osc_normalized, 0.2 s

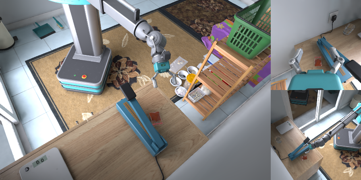R 815 755 283, 84 32 -44, 35 -94 -1, 70. Camera 1229 663 834, -56 -4 -83, -14 99 5

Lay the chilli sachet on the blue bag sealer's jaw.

[0.002, 0.001, -0.128, 0.000, 0.000, 0.000, -1.00]
